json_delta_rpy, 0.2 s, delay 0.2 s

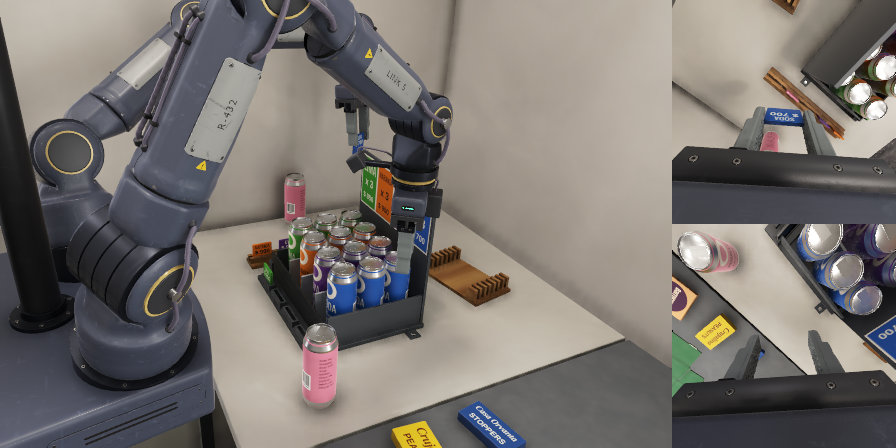R 462 -220 1040, 0 0 -100, 73 69 0, 55. L 649 162 1096, 5 -9 -99, -90 -44 0, 43. Base. Camera -62 -770 1467, 52 73 -45, 83 -56 4

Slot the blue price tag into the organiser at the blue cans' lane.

{"left": {"position": {"x": -36.6, "y": -4.6, "z": -22.8}, "rotation": {"roll": 0.2, "pitch": -0.4, "yaw": 11.2}, "grip": 0.30}}
